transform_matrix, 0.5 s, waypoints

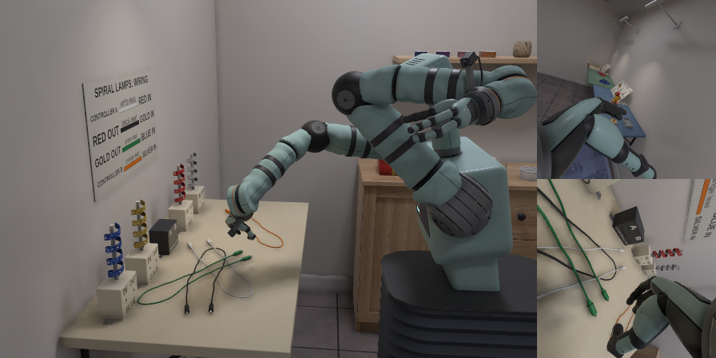R 583 -121 84, -35 -39 -85, 75 -67 0, 23, tips 13 12 92, 14 59 91, 5 36 63. L 220 381 507, 95 -5 -30, -4 -100 4, 81, tips 13 10 103, 18 -89 104, 3 -89 105. Base. Camera 359 1229 659, 11 -95 -28, -99 -11 0
right matrix: 0.566 0.747 -0.349 0.583 0.636 -0.665 -0.391 -0.121 -0.524 -0.001 -0.852 0.084; gripper: 0.023; thumb: 0.013 0.012 0.092; index: 0.014 0.059 0.091; middle: 0.005 0.036 0.063
left matrix: 0.305 -0.039 0.952 0.220 0.027 -0.998 -0.050 0.381 0.952 0.040 -0.303 0.507; gripper: 0.081; thumb: 0.013 0.010 0.103; index: 0.018 -0.089 0.104; middle: 0.003 -0.089 0.105
base: 0.000 0.000 0.000

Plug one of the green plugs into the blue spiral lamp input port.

right matrix: 0.585 0.747 -0.316 0.585 0.654 -0.665 -0.360 -0.139 -0.479 0.004 -0.878 0.038; gripper: 0.016; thumb: 0.014 0.020 0.090; middle: 0.005 0.036 0.062
left matrix: 0.306 -0.039 0.951 0.220 0.024 -0.999 -0.049 0.381 0.952 0.038 -0.304 0.507
